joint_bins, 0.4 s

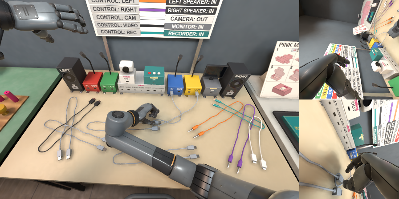R joints 23 -3 -59 81 -42 -115 59, 474 -22 43, -1 -62 -79, 92 -31 24, 10, tips 17 27 124, 25 65 125, 6 44 75, -13 40 66. L joints 17 72 13 124 93 -56 -49, 575 270 400, 73 -5 -68, -18 95 -26, 96, tips 17 13 122, 29 -106 123, 6 -107 125, -18 -107 121. Torso joints 630. Base. Head 0 50. Camera 127 1 600, 64 0 -77, 0 -100 0

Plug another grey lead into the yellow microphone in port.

127 132 123 122 134 134 138 28 128 128 128 128 128 128 128 128 128 128 128 128 128 128 128 128 128 128 128 255 128 128 128 128 128 128 128 128 128 128 128 128 127 128 128 128 128 128
